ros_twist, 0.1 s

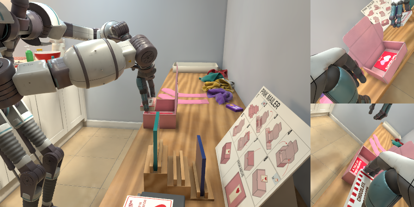R 755 -176 172, 11 2 -99, -9 100 1, 119, tips 21 -14 152, 30 131 153, 6 129 154. L 608 254 239, 7 -4 -100, -90 42 -8, 31, tips 22 -32 153, 30 -84 155, 5 -84 155. Base. Camera 935 -1097 476, -15 94 -32, 99 16 -1

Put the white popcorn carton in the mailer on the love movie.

right_twist: {linear: {x: 0.012, y: 0.228, z: -0.001}, angular: {x: 0.00, y: 0.00, z: 0.00}}
right_gripper: {position: 0.109}
right_thumb: {thumb_x: 0.000, thumb_y: 0.000, thumb_z: 0.000}
right_index: {index_x: 0.000, index_y: 0.000, index_z: 0.000}
right_middle: {middle_x: 0.000, middle_y: 0.000, middle_z: 0.000}
left_twist: {linear: {x: 0.000, y: 0.000, z: 0.000}, angular: {x: 0.00, y: 0.00, z: 0.00}}
left_gripper: {position: 0.031}
left_thumb: {thumb_x: 0.000, thumb_y: 0.000, thumb_z: 0.000}
left_index: {index_x: 0.000, index_y: 0.000, index_z: 0.000}
left_middle: {middle_x: 0.000, middle_y: 0.000, middle_z: 0.000}
cmd_vel: {linear: {x: 0.000, y: 0.000}, angular: {z: 0.00}}
